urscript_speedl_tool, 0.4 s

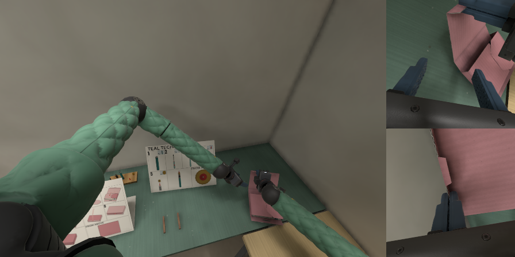R 381 761 509, 12 46 88, -6 89 -46, 0. L 279 784 474, 70 70 15, 35 -15 -93, 70. Base. Camera 910, 0 64 77, 100 0 0

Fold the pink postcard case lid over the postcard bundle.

speedl(in_tool([-0.001, 0.064, -0.094, 0.70, 0.01, 0.00]), a=5) # right
rq_move(255) # right
speedl(in_tool([0.000, 0.000, 0.000, 0.00, 0.00, 0.00]), a=5) # left
rq_move(94) # left
set_base([0.000, 0.000, 0.000])
